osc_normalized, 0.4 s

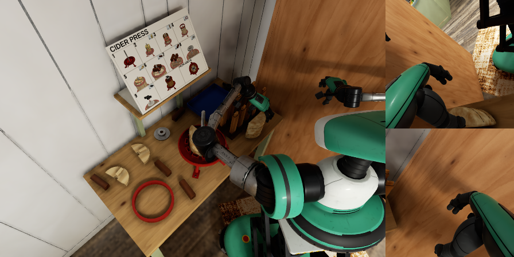R 468 -170 402, 32 -15 -94, 92 -17 34, 70, tips 15 4 124, 23 90 125, 7 89 125, -10 41 66, -22 39 60. L 492 89 255, 12 -13 -98, 56 83 -4, 76, tips 15 -2 125, 24 -93 126, 6 -93 125, -10 -40 66, -21 -39 60. Base. Camera -231 484 1168, 60 -5 -80, -11 -99 -1

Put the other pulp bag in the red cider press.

[0.000, 0.000, 0.000, 0.000, 0.000, 0.000, -0.47, 0.000, 0.000, 0.000, 0.000, 0.000, 0.000, 0.000, 0.000, 0.000, 0.000, 0.000, 0.000, 0.000, 0.000, 0.000, 0.247, -0.120, -0.337, 0.008, -0.064, -0.423, -0.59, 0.000, 0.000, 0.000, 0.000, 0.000, 0.000, 0.000, 0.000, 0.000, 0.000, 0.000, 0.000, 0.000, 0.000, 0.000, 0.000, 0.000, 0.000]
